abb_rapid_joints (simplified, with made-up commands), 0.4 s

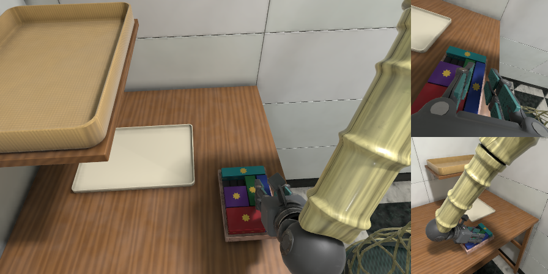R joints 133 -12 38 104 115 81 158, 652 4 74, 19 -76 -63, -97 -24 0, 33. Torso joints 503. Camera 728 337 615, 14 -65 -75, -98 -19 -1
MoveAbsJ [132.8,-12.4,37.8,104.2,114.9,81.0,158.1], v10, fine, tool0;
g_MoveTo 32.9;
Set_torso [502.9];

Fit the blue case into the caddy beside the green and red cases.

MoveAbsJ [133.4,-12.1,38.1,104.3,115.2,81.4,157.6], v20, fine, tool0;
g_MoveTo 41.2;
